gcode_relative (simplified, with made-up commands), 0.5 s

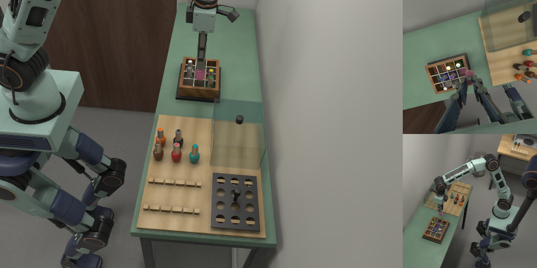R 484 194 178, 0 0 -100, -1 -100 0, 16. Camera 482 -634 779, 2 65 -76, 100 5 7

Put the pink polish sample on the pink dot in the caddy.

G91 G1 X-0.9 Y30.0 Z-10.9 A0.0 B0.0 C0.0 S0.0
